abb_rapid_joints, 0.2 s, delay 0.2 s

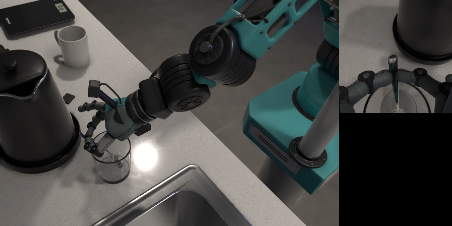R joints -85 35 105 21 -7 112, 183 616 115, 42 65 -63, 84 -55 -1, 3, tips 0 -11 107, 19 66 121, 0 7 110, -19 66 121. Camera -186 723 603, 51 -43 -75, -59 -80 5
MoveAbsJ [-85.2,35.1,104.9,21.4,-6.7,111.7], vmax, fine, tool0;
g_MoveTo 2.5;
Set_thumb [0.0,-10.8,106.9];
Set_index [19.3,66.5,121.3];
Set_middle [0.0,6.6,109.7];
Set_ring [-19.3,66.3,121.2];

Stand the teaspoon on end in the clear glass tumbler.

MoveAbsJ [-85.2,35.6,105.1,21.4,-7.4,112.0], vmax, fine, tool0;
g_MoveTo 0.0;
Set_thumb [0.0,-4.8,103.5];
Set_index [19.3,65.5,122.3];
Set_middle [0.0,-5.0,101.7];
Set_ring [-19.3,65.3,122.2];
